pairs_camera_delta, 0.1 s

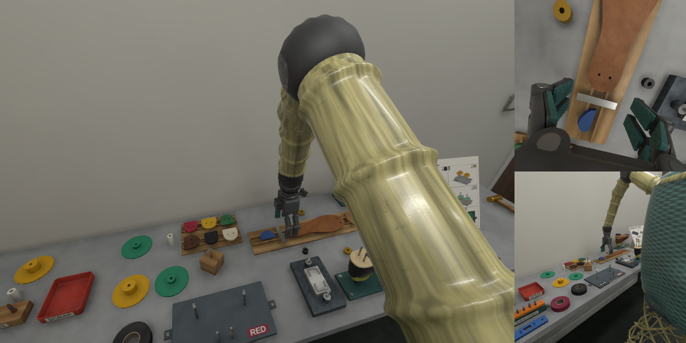R 111 204 911, 0 84 55, 27 53 -81, 93. Base. Camera 737, 0 -84 -54

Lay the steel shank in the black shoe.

position x=-1 y=+10 z=+7 | base forward=+0 left=+0 turn_left=+0.0
